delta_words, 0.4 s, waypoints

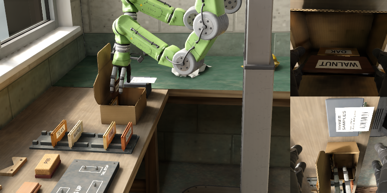R -92 530 2013, -5 97 -25, 98 0 -19, 126, tips 18 -74 147, 18 74 147, -18 74 147, -18 -74 147. L -132 609 1798, -12 99 3, -20 0 -98, 121, tips 18 69 146, 18 -68 147, -18 -71 146, -18 71 146. Base. Camera 745, -2 35 94, 100 5 0

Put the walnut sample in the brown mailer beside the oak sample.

R right 0r500500500 L left 5 down 50 away 1 close 1t500500500i500500500m500520504r500479504 B500500500
